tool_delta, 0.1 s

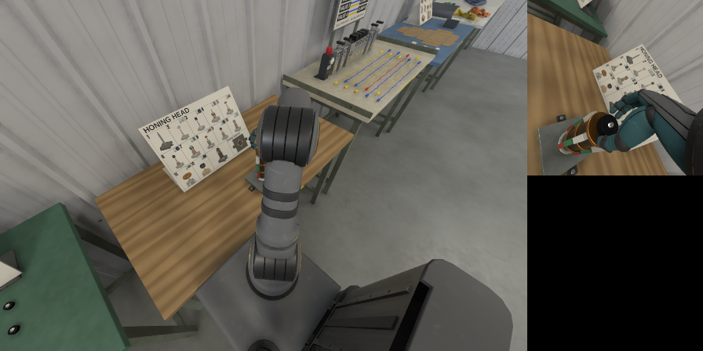R -6 515 527, 0 100 0, -98 0 22, 42, tips 13 12 104, 20 66 105, 5 67 106. Base. Camera 720, 0 80 61, 100 0 0

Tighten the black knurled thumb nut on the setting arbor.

R501499501500500429501t500499500i500500500m500500500 B500500500
